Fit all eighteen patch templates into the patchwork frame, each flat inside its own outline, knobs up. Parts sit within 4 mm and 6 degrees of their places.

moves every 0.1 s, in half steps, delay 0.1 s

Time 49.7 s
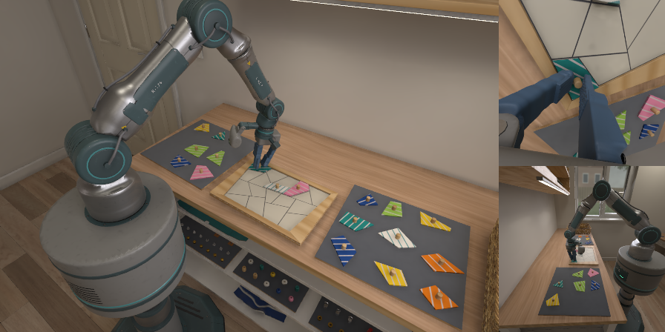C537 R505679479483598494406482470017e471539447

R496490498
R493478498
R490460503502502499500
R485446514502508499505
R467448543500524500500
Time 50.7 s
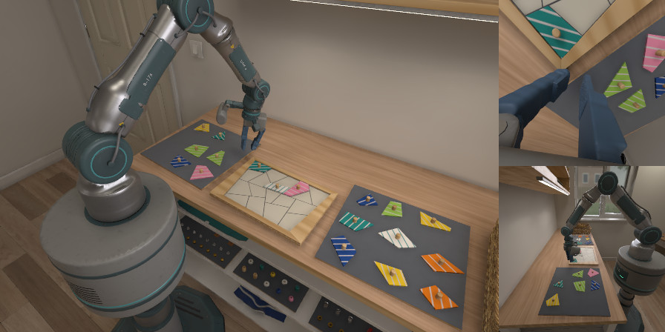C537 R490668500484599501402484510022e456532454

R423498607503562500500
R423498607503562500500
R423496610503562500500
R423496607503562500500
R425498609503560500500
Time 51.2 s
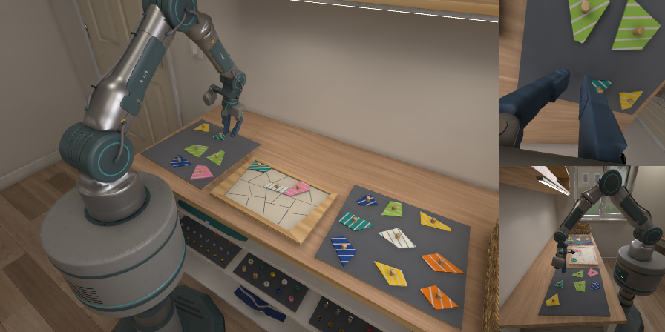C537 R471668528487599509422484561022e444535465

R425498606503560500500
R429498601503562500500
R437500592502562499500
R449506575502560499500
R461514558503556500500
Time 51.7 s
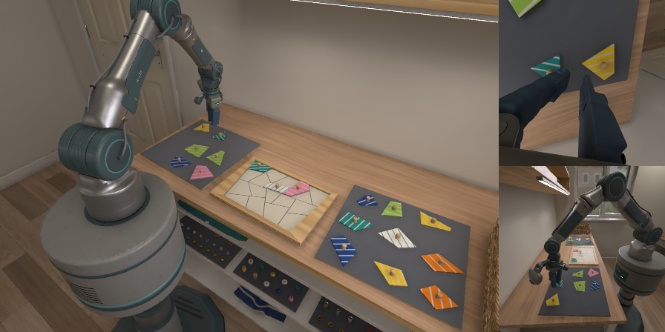C537 R453668553494599514465485592022e432542476

R476516534503542500500
R488512517503526500500
R496506505502514499500
hold
hold
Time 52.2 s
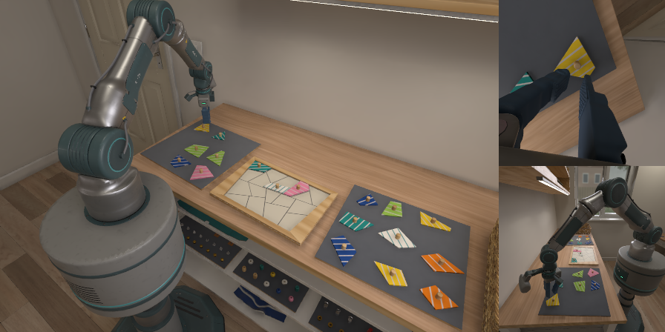C537 R448672560499599515491484598022e429545479

hold
hold
R500498497
R502498496
R504498495
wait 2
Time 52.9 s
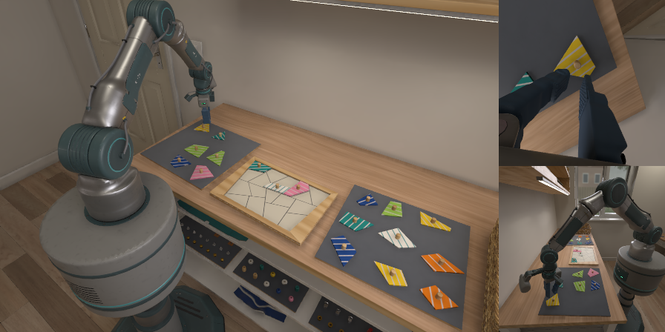C537 R449672560499599516492484598022e430545479

hold
R489510496
R480524493501498502500
R475534494
R479534496500500500500
R485526497
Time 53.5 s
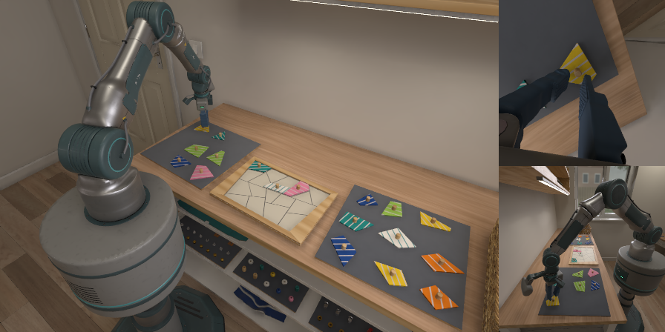C537 R445676559498599516491484598022e429547481

R492514496
R499502498
hold
hold
R500498497500500500488
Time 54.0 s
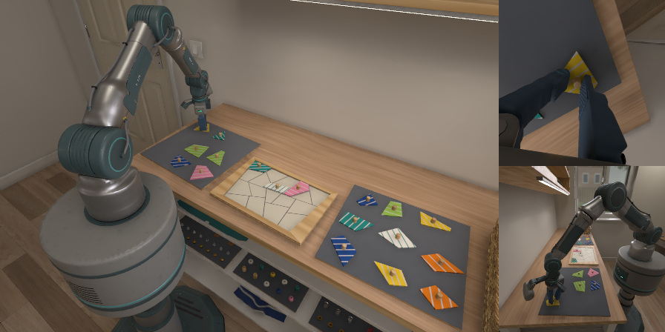C537 R443680559499599516491484598022e428549482

hold
hold
hold
hold
R499498498500500500497
hold
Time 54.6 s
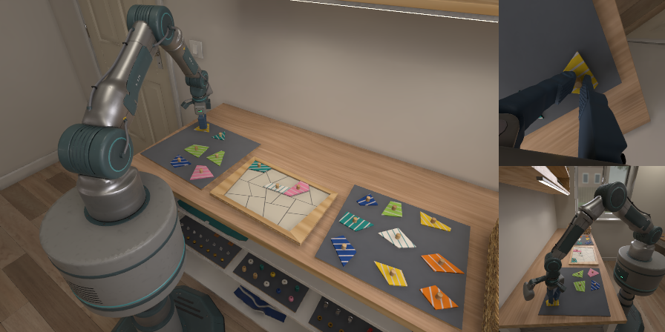C537 R444680559499599516491484598012e428549482

hold
R500498497
R500496497
R500490497
R502478496
R507460490501498502500
R519450478501494502500
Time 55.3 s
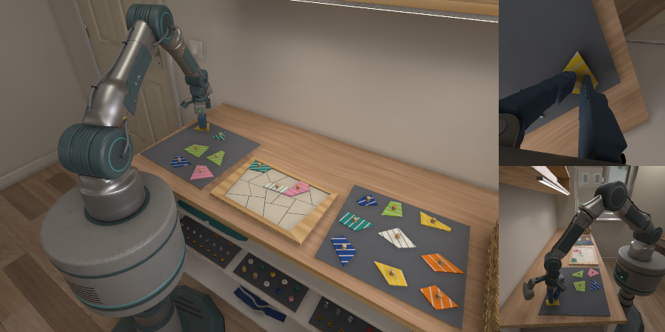C537 R443679559499599516491484598012e428548481

R539452452500488500500
R557462430500482500500
R571478415500478500500
R576492409500476500500
R579498406500476500500
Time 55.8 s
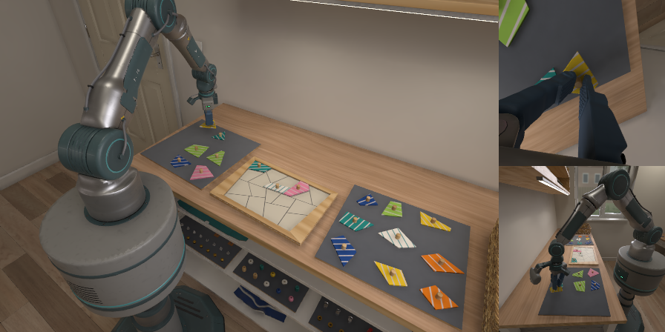C537 R456669544496599516477483596012e436535470

R578498405500478500500
R579498406499478498500
R578498405499476498500
R578498405499476498500
R578498405497478500500
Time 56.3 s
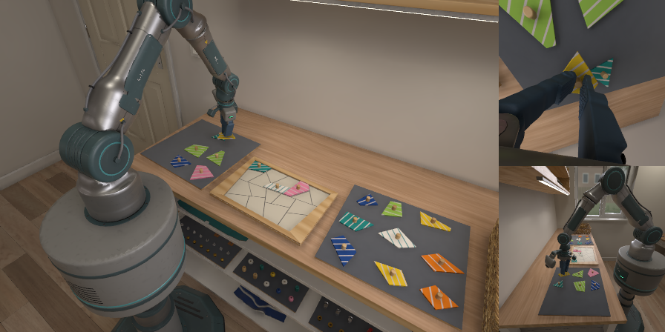C537 R477669520493598516458482589012e449531458

R578500405497478500500
R579498406499476498500
R576498406499476498500
R576498406499478498500
R576498406499478498500
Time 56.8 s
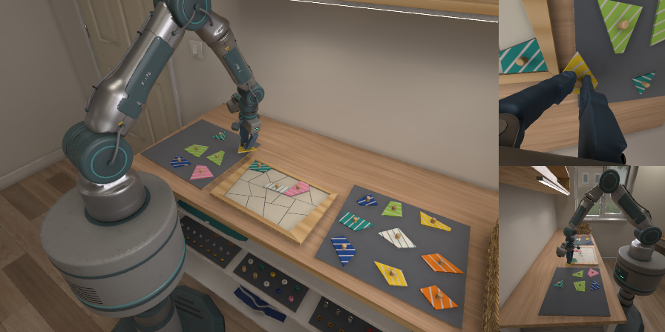C537 R495669499490598514442482580012e460530448

R576498406499476498500
R573500411499476498500
R568502418499478498500
R556508432499482498500
R543516447499484498500
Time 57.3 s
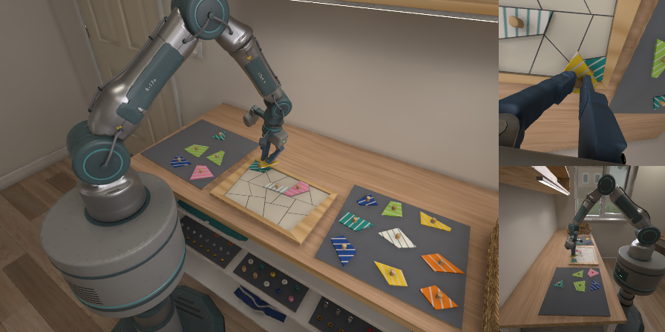C537 R516670474487598512426482565012e473532434

R524520469
R509516485
R500508497
R499500498
hold
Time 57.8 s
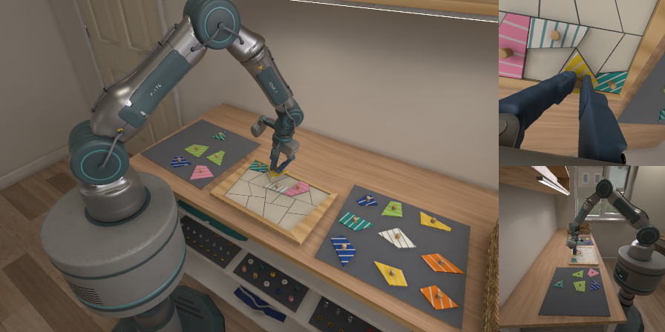C537 R521674468486598511423482561012e477535433

R499498498500498500500
R497498500
hold
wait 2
R494496499
hold
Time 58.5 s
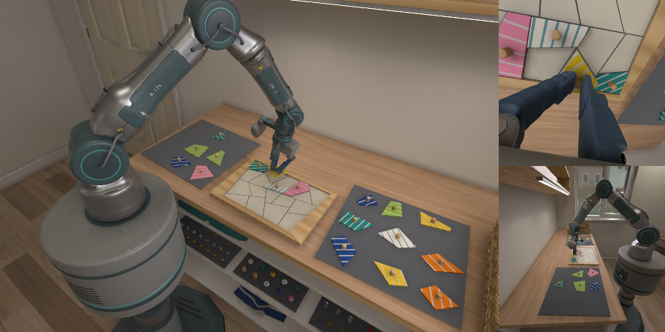C537 R521674468486598511422482560012e477536433

R496496501
hold
hold
hold
R498508497
R498518497500502500500
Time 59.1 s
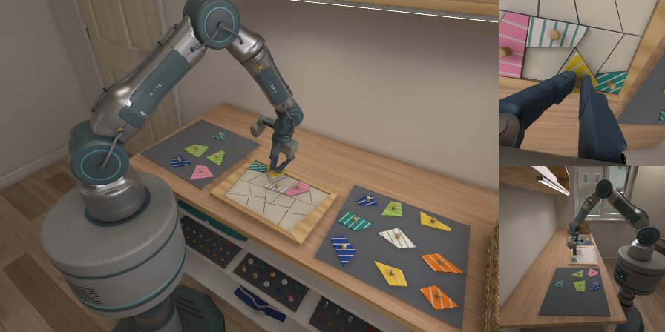C537 R521674469486598511422482560012e477536433

R499522498
R499518498
R497510502
R495506504
R495502504
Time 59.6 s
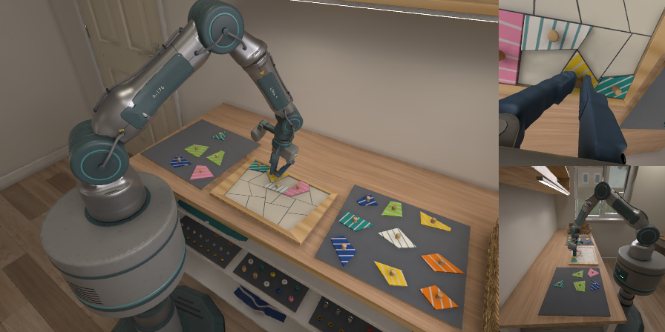C537 R521679469486598511423482561012e479538434

hold
hold
R497498500500500500505
hold
hold
hold
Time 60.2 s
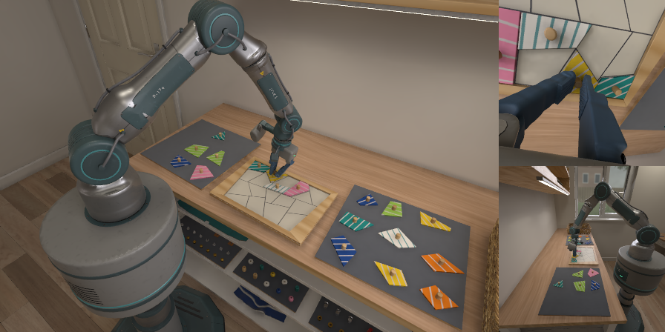C537 R521679469486598511423482561016e479539435

R496494501
R496486501
R492470503500502500500
R490450507500504500500
R478446527502516499505
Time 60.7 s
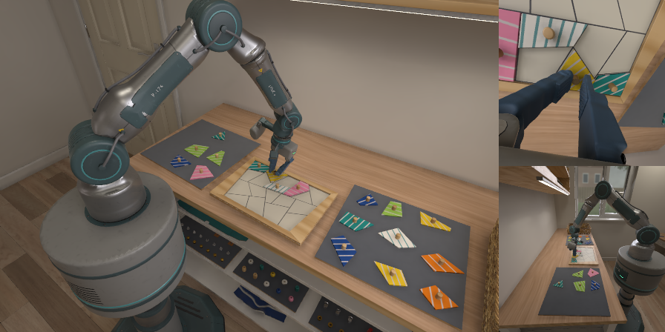C537 R520676470486598511423482562017e477537435

R457454556500532500500
R438472580498546501500
R428484596500554500500
R424494601500558500500
R424496601500558500500
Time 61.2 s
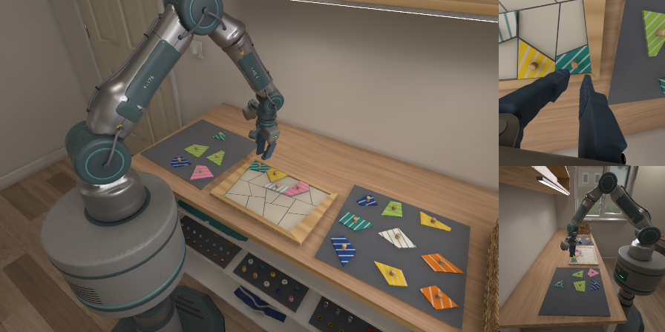C537 R505668490492599514453484587022e464529443

R424498601501560502500
R423498600501560502500
R423496600501560502500
R421496601502560499500
R424498599502560499500
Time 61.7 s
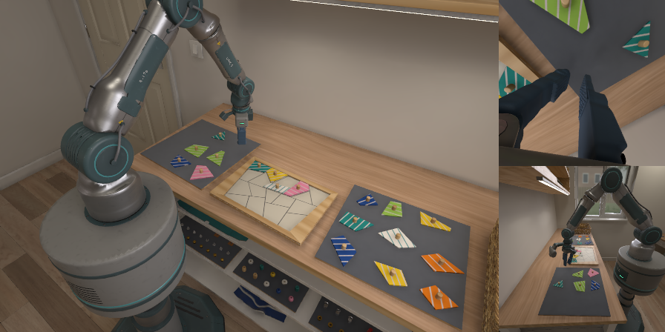C537 R488668513499599516499484599022e453529454

R430500592503560500500
R441504581501560502500
R453508564501558502500
R466512544500548500500
R480514523502534499500
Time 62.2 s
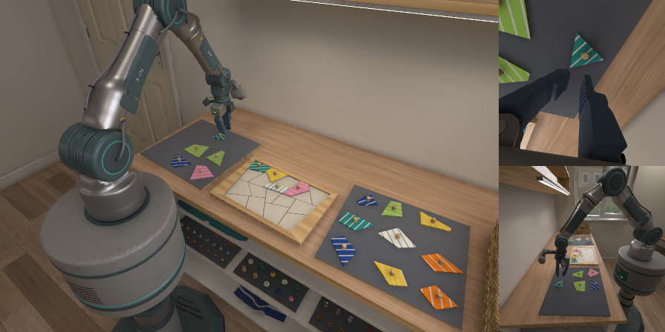C537 R473670534507599513548485586022e441534466

R492510509502520499500
R498504501
R499500498
hold
hold
hold
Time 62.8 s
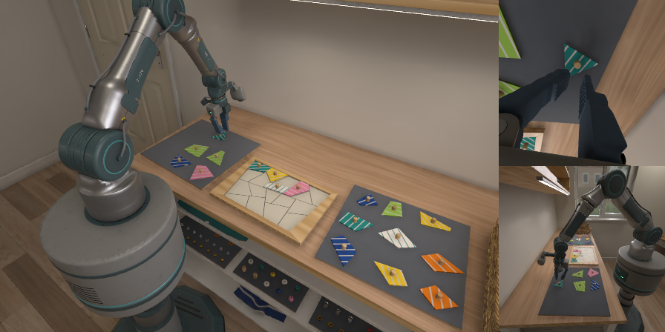C537 R471672536510599513558484580022e439536469

hold
R502498496
hold
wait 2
R490510503
R480522510
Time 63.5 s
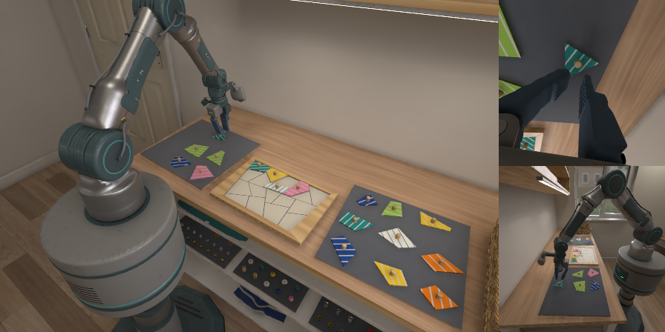C537 R471673536510599513558484580022e439537470

R475534514
R480532513
R486526508
R492512503
R499504498
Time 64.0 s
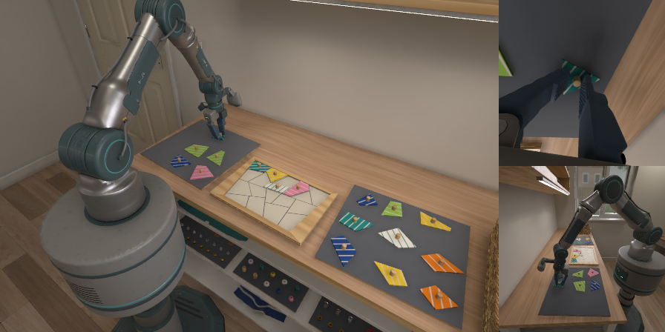C537 R467680539510599512558484580022e438542474

hold
hold
R499500498501502502488
hold
R499498498500500500500
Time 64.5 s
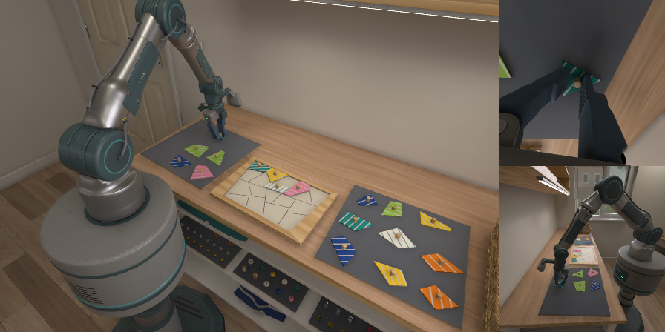C537 R467680539509599513559484579022e438542474

hold
hold
hold
R499490498500500500497
R500480497
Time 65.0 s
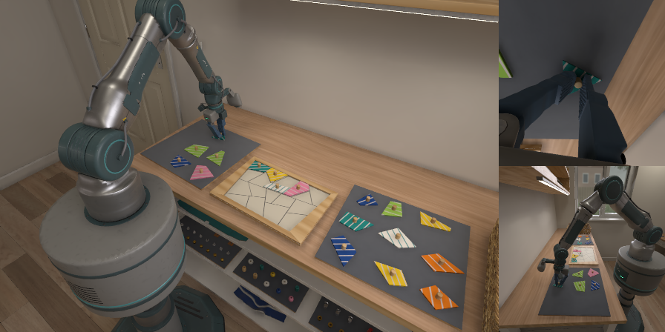C537 R467680539509599513558484580012e438542474

R507462490500494500500
R516450475500486500500
R533450452501470502500
R551462428501458502500
R569478409500450500500
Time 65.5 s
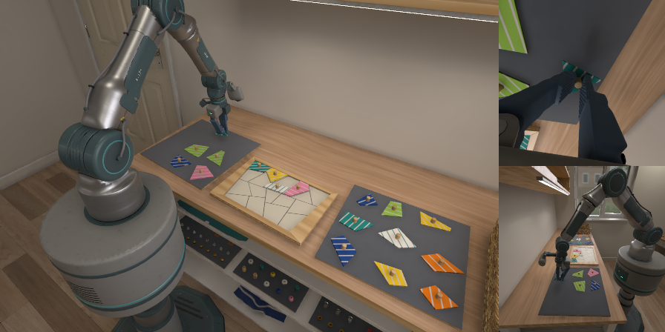C537 R471671533507599514546484587012e439535468

R576490399500446500500
R579498393500444500500
R581498392500444500500
R578498392499444498500
R578498392499444498500
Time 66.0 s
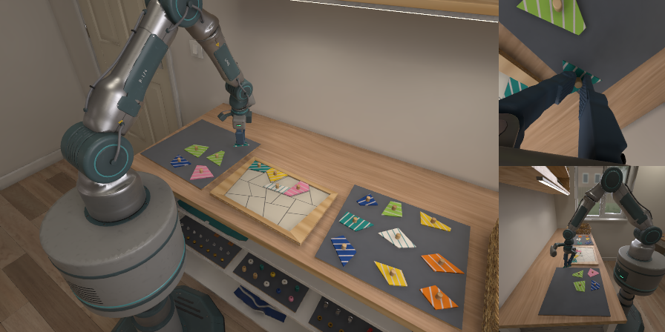C537 R494669504498599517496483598012e456529450

R575500391499444498500
R578498392499444498500
R577498393499444498500
R578498392499444498500
R578498392499444498500
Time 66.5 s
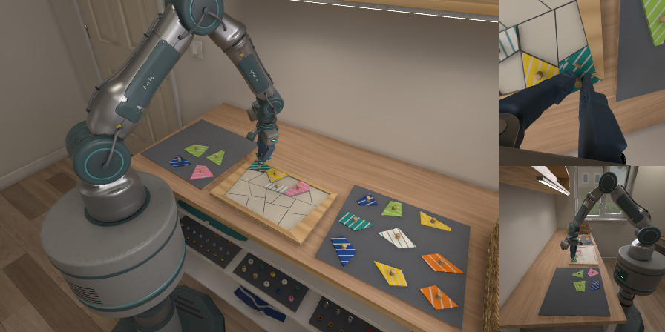C537 R514669477491598515450482585012e470530436

R578498392499444498500
R577498393497446500500
R577498393497446500500
R571500399499444498500
R565504407499446498500
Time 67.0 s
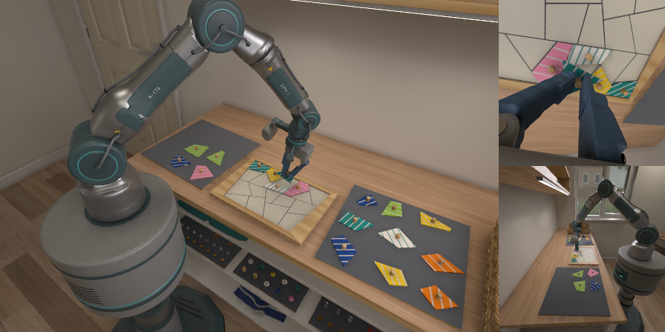C537 R533669453485598510419482555012e480535425

R552510427499452498500
R540514444499462498500
R523518467499478498500
R509516485499490498500
R499510496
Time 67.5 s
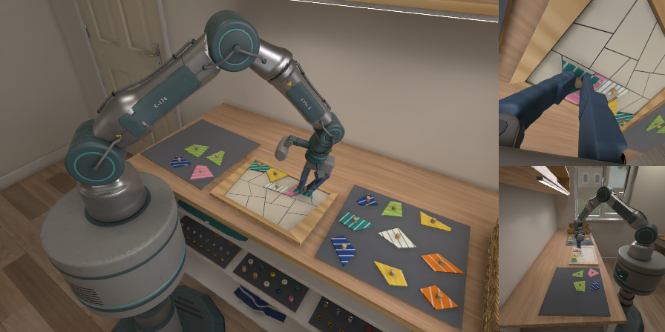C537 R544673438482598505405481525012e488543417

hold
hold
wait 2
R498496501
R497496502
hold
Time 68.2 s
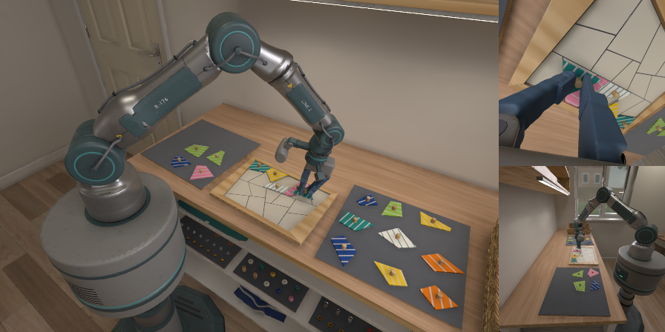C537 R544674438483598505405482525012e488543418

hold
hold
R496508498
R496518498
R499522498
R499518498
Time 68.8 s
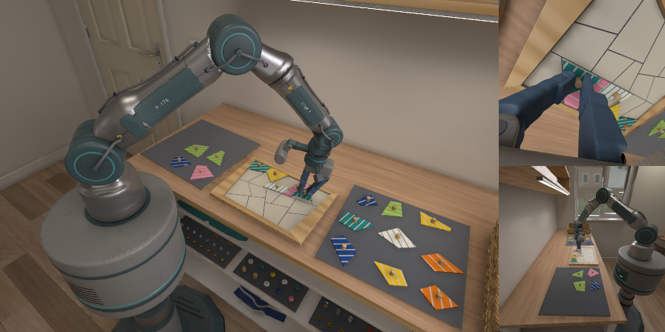C537 R543677438482598505405482525012e490545418

R497512500
R494506499
R496502501
hold
hold
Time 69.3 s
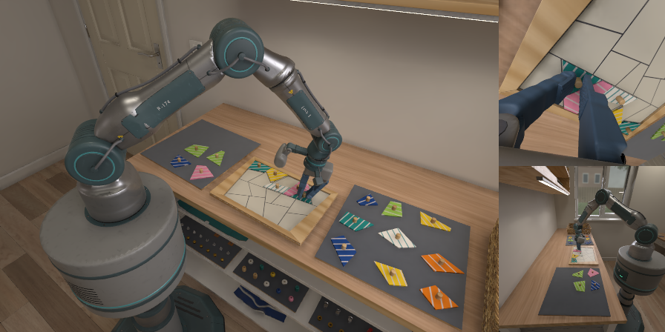C537 R543679438483598505405482525012e490546418

R497498500500500500505
hold
hold
hold
R496494498
R494484499
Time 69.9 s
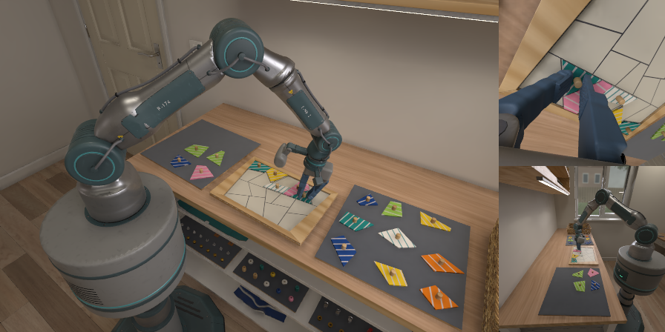C537 R543679438482598505405482525017e490546418

R495468496500502500500
R500452490500504500500
R514450469500514500505
R532458437500526500500
R547474411500538500500
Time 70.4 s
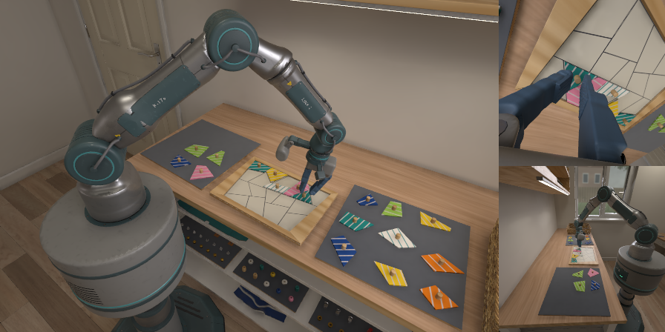C537 R546670432483598506408482534018e488541414

R557486393499546498500
R559496389499548498500
R559498386499550498500
R557498390499550498500
R555500397499550498500
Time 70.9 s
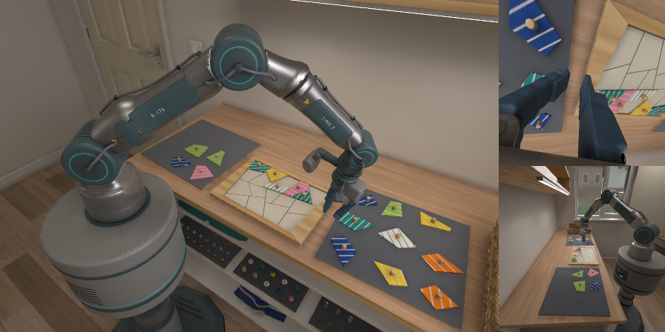C537 R562669405487598512431482570022e493546397

R547504413499548498500
R536510429499548498500
R525512450498540497500
R515514471498528497500
R506510488499516498500
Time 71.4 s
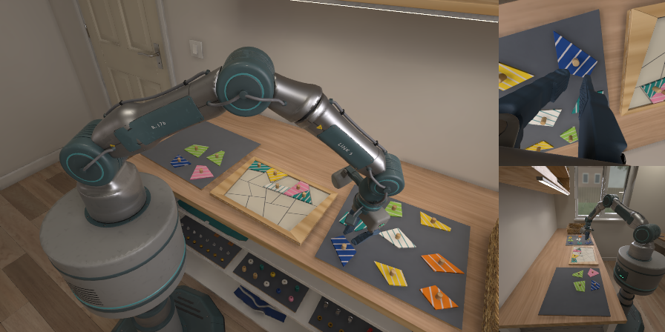C537 R571672389493599515461484591022e497553387

hold
R499498498
hold
hold
R486506495
R474518492
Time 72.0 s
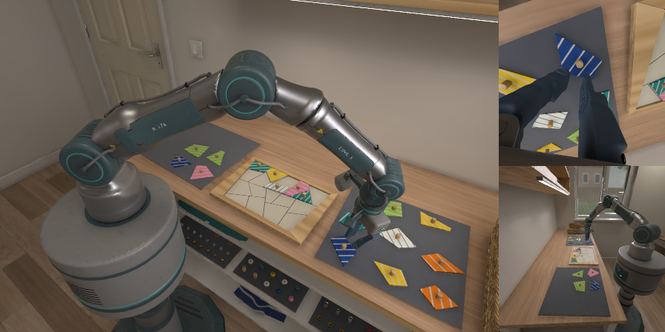C537 R571673388494599515463484592022e497553387

R470528490
R473532491
R482526493
R489514496
R496504498
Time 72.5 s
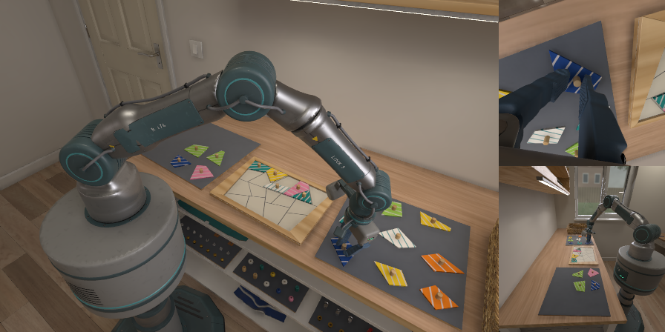C537 R566680386494599515463484592022e497554385

hold
R496498498500500500488
hold
hold
hold
hold
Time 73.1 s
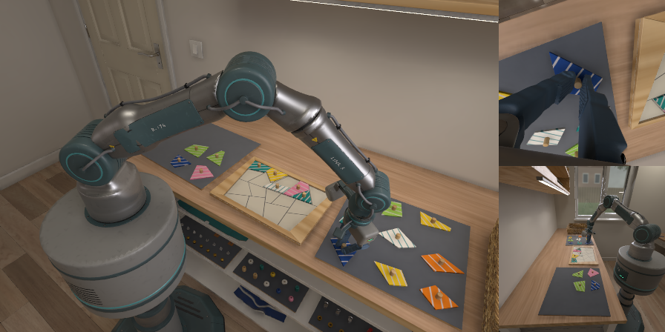C537 R566680386494599515463484592012e497554385

hold
R497494500500500500497
R497486500500498500500
R496474501499496498500
R492464503499490498500
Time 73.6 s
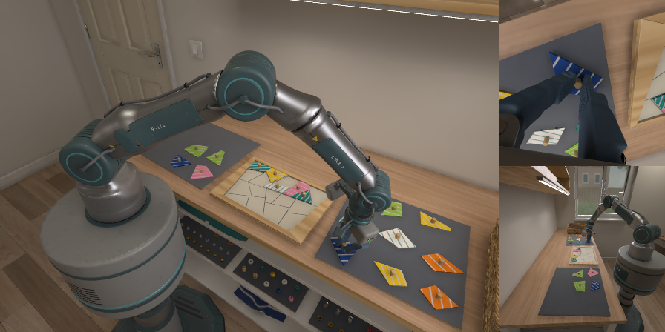C537 R565679386494599515463484591012e497554385

R485460509500474500500
R475462514500454500500
R465468520500440500500
R460474523500432500500
R457484526498428501500
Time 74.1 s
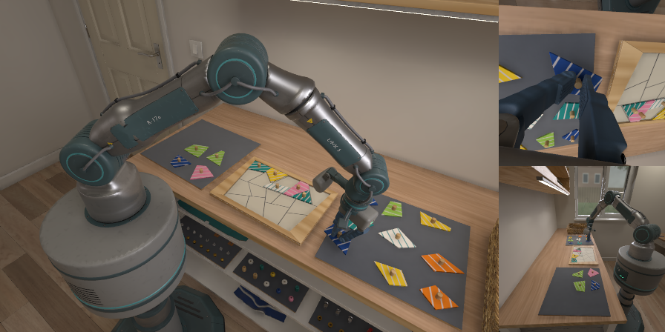C537 R559670390489599511429485568012e492545389

R457490526498426501500
R455494527498426501500
R456494524500426503500
R456496524500426503500
R457498526500428500500
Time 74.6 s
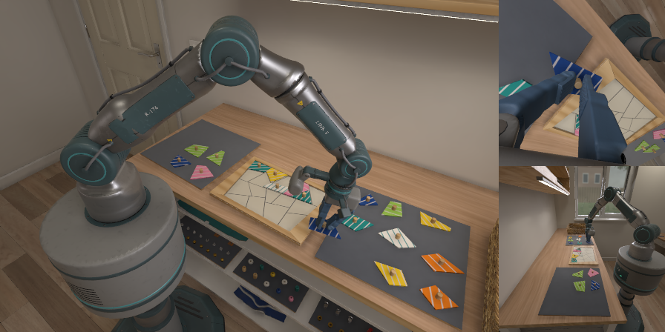C537 R549669396484599502403484516012e489540395

R457498526500428500500
R457498526498428501500
R457498526498428501500
R457500526498428501500
R458502525500428500500
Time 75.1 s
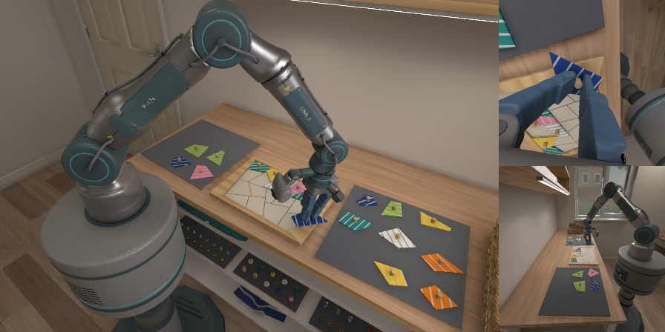C537 R539669403486599492413484454012e485535402

R461508525500430500500
R464512522500444500500
R471514518498460501500
R483514511500478500500
R492510503500490500500
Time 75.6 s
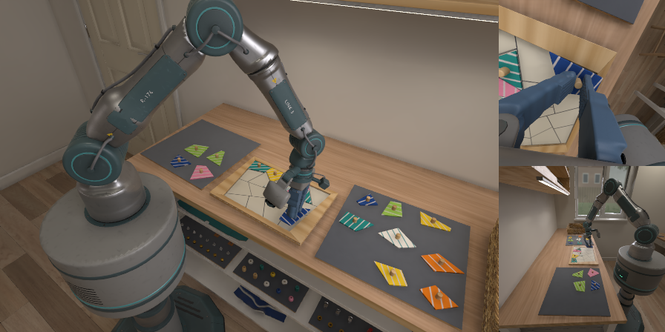C537 R530673409491599486447483417012e481531409

hold
R496500498
R497498500
hold
R499500498
R496510498
R494518499
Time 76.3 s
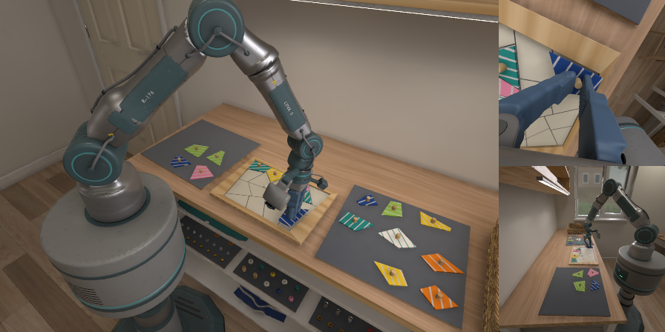C537 R530674409491599486448483417012e482532409

R496520501
R498516501
R499512498
R496508495
hold
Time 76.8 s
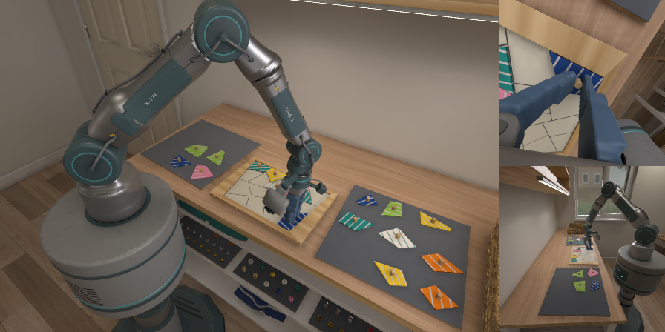C537 R530679409491599486448483417012e484535409

R498498497
hold
hold
R497498500500500500505
hold
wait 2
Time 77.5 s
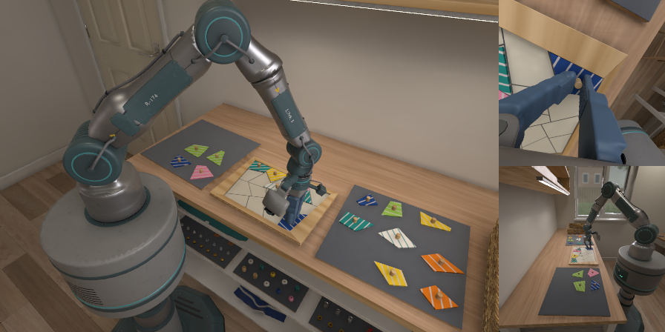C537 R530679409491599486448483417012e484535409

hold
R499498498
R499494498
R498484497
R493470498500502500500
R488452504500504500500
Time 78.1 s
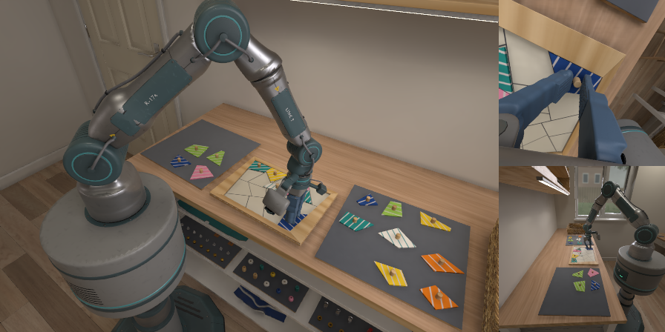C537 R530677408491599486447483417017e483533409

R474448525502510499505
R454454555502520499500
R434472578500530500500
R424486594500536500500
R417496599501538502500
